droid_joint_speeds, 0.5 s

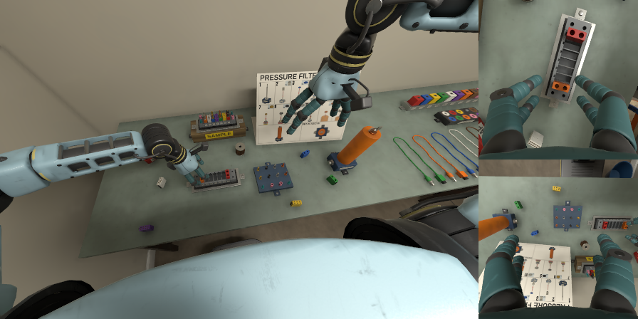R joints -15 127 31 123 -54 81 135, 372 -251 330, 0 0 -100, 0 100 0, 112, tips 19 -66 131, 19 66 131, -19 66 131, -19 -66 131. L joints 81 44 -102 114 -102 61 -94, 417 80 89, 7 -26 -96, -97 -25 0, 47, tips 19 32 131, 19 -31 131, -19 -39 131, -19 38 131. Torso joints 792. Base. Head -11 58. Camera 121 -14 617, 52 -10 -85, -19 -98 0

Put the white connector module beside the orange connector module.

[0.00, 0.00, 0.00, 0.00, 0.00, 0.00, 0.00, 0.00, 0.000, 0.000, 0.000, 0.000, 0.000, 0.000, 0.000, 0.000, 0.000, 0.000, 0.000, 0.000, -0.11, 0.27, 0.04, 0.27, -0.62, 0.11, 1.54, 0.57, 0.000, 0.000, 0.000, 0.000, 0.000, 0.000, 0.000, 0.003, 0.000, 0.000, -0.003, 0.000, 0.000, 0.000, 0.000, 0.000, 0.00, 0.00]
